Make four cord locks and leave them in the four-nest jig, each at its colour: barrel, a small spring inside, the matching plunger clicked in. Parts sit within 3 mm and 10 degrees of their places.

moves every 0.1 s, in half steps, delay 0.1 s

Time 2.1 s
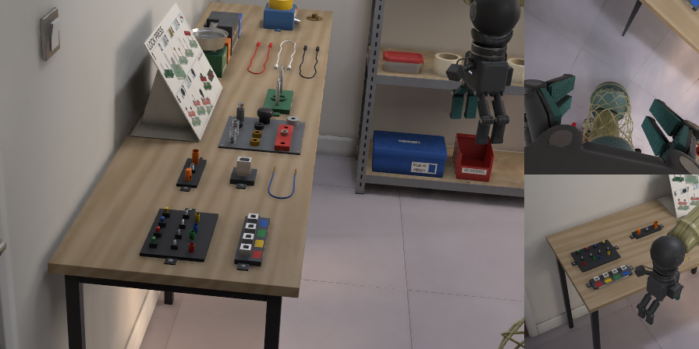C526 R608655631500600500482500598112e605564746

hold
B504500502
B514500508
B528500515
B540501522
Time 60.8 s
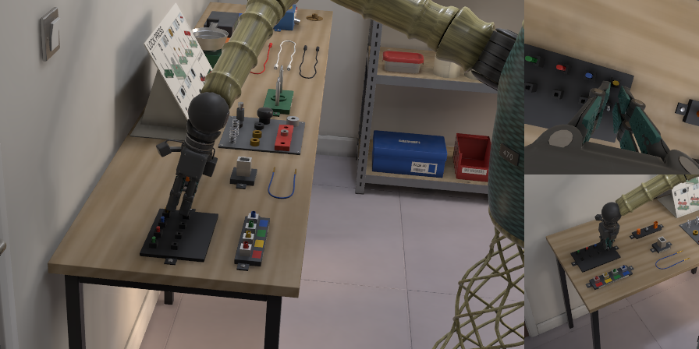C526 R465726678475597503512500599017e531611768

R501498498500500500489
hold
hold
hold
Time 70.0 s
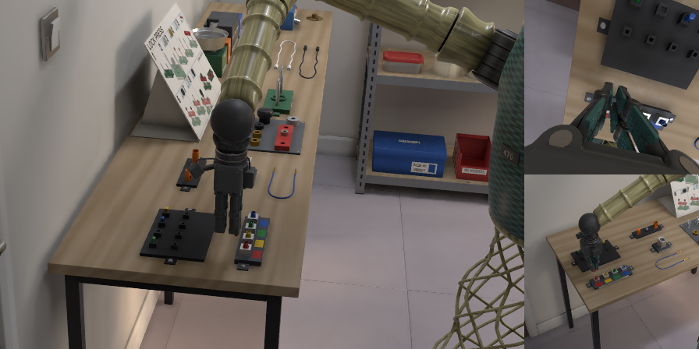C526 R493717641499600501512500599008e525607745

R504506499
R500506500
hold
hold
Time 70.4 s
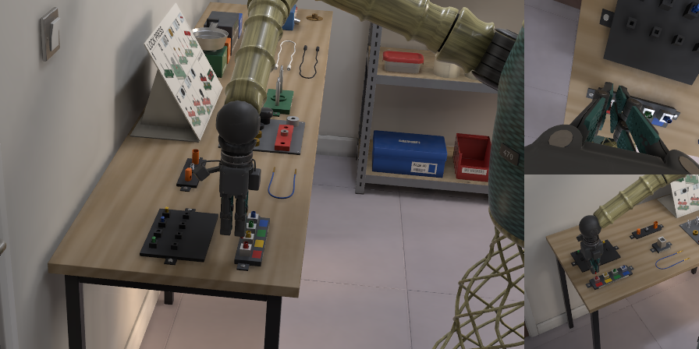C526 R495718641500600500512500599008e525607745

hold
R500500500
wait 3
R507502498
R513506498
R511508499
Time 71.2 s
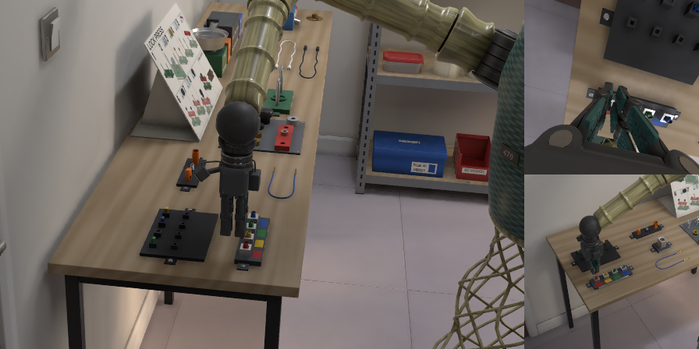C526 R496718641500600500512500599008e524607744

R506508500
R502510499
R501512498
R501512498
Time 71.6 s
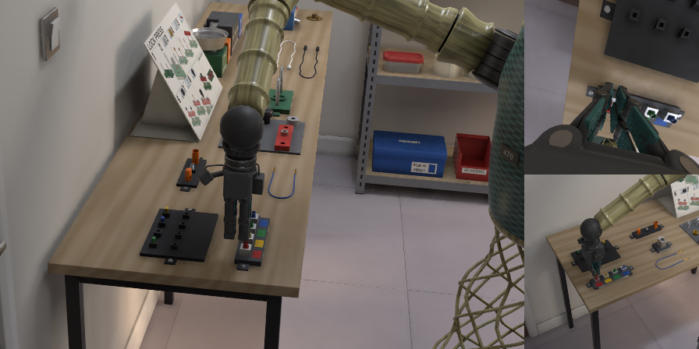C526 R497720641500600500512500599008e524607744

R502510501
hold
R500502500
hold
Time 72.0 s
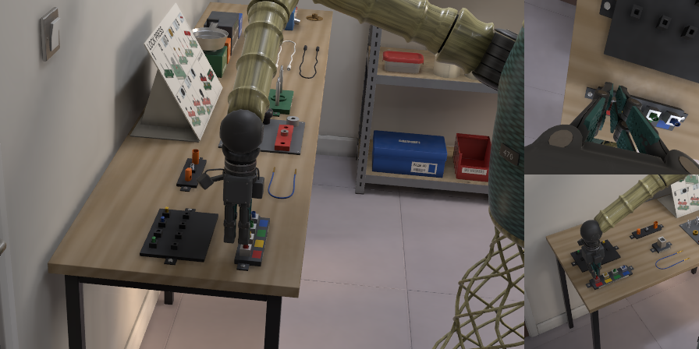C526 R497722641500600500512500599008e524608744

hold
hold
R500508500
R500516500
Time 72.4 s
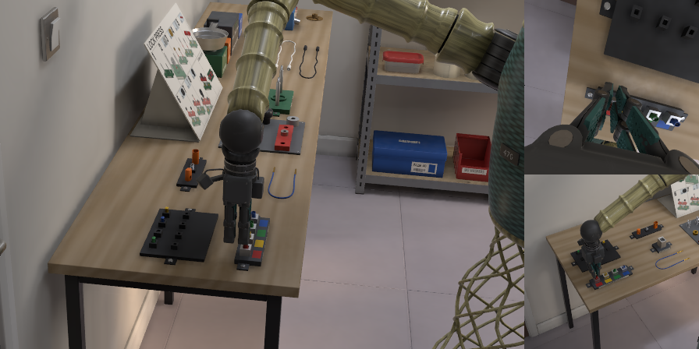C526 R497722641500600500512500599008e524608744

R500522500
R500526500
R502524501500500500504
hold
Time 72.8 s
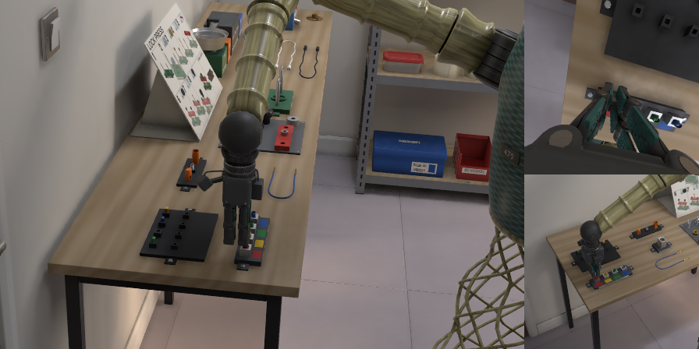C526 R497723640501600500512500599008e523609743

hold
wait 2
R500512500
R500502500501500502512
R500500500
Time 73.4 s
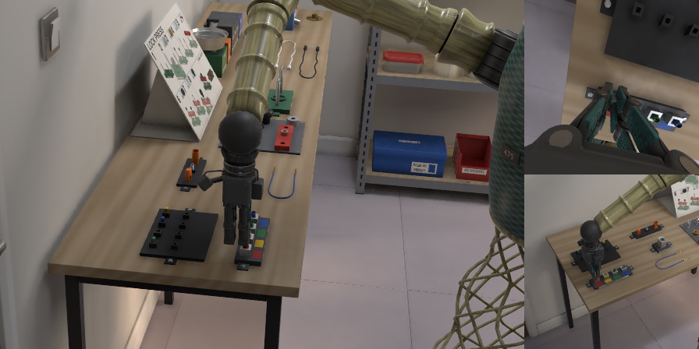C526 R497723640501600500512500599008e523609744

hold
hold
hold
hold
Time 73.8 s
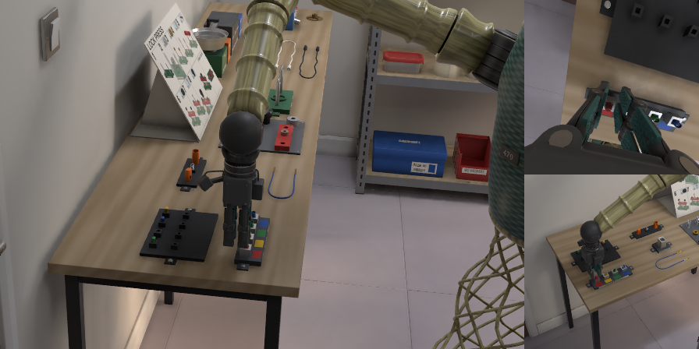C526 R497723640500600500512500599020e524609743

R500490500
R499478502
R491474508
R480478519
R458488536
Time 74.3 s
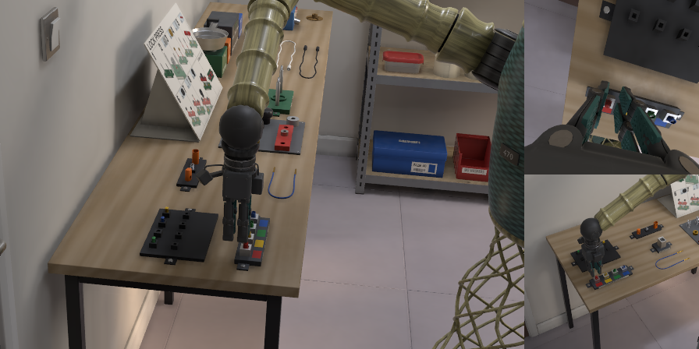C526 R496719641500600500512500599020e524607745

R442496550
R432500562
R426500568
R424500568
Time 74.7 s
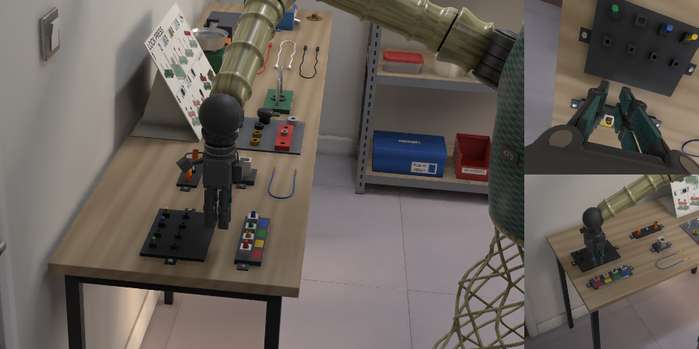C526 R484718652500600500512500599020e526609753

R424500568
R422500567
R425500566
R432500561
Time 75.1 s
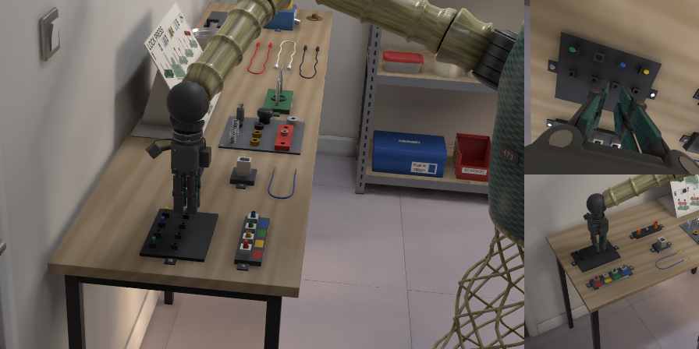C526 R467718667501600500512500599020e527613760

R443502552
R459510534
R475520520
R489518509
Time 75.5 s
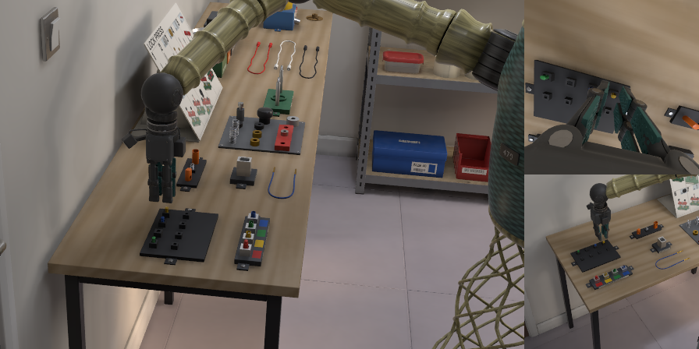C526 R454719678501600500512500599020e527617763

R497510503
R501504498
hold
R502500499
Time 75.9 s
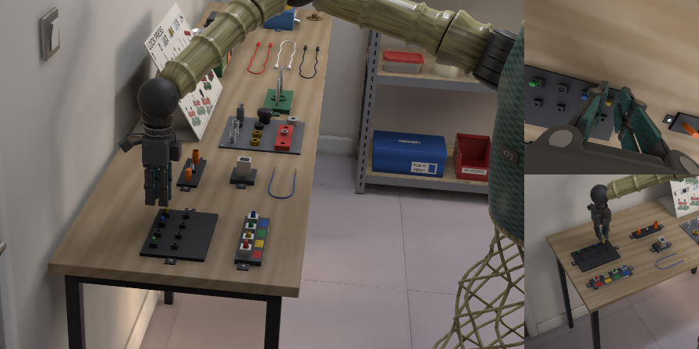C526 R453722680500600500512500599020e527619763

hold
hold
R501500498
hold
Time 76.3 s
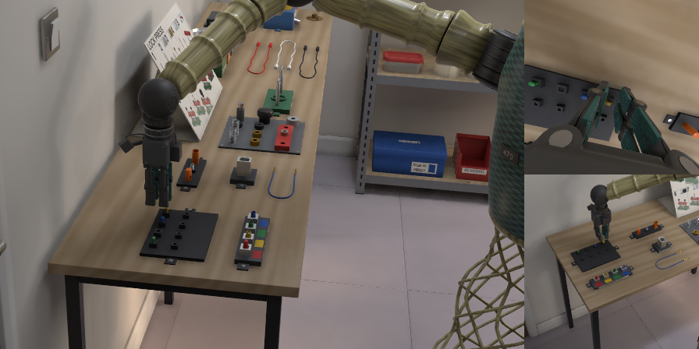C526 R453722680500600500512500599020e527619763

hold
R501508498
R499518498
R499520498
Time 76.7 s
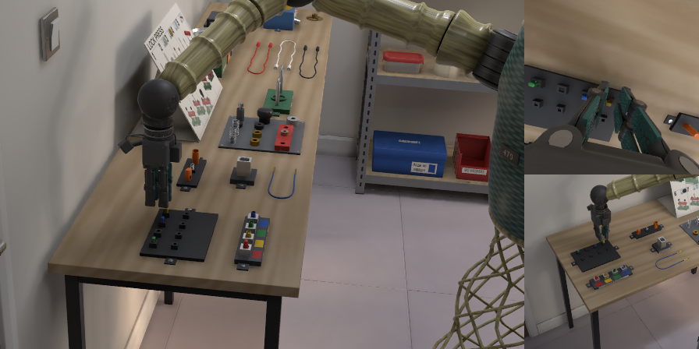C526 R453723679500600500512500599020e526619763

R500514500
R502506501
hold
R501498498
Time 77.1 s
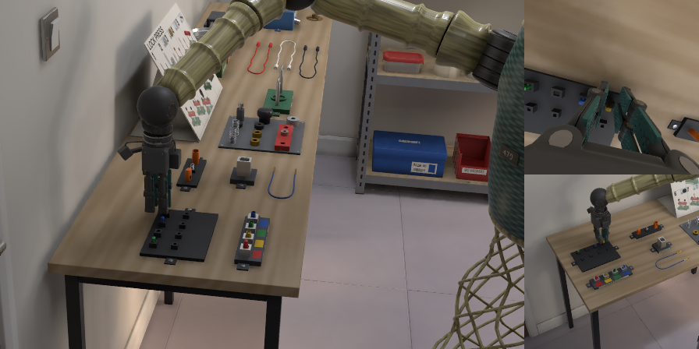C526 R453726679500600500512500599020e526621762

R501498498500500500486
hold
hold
hold
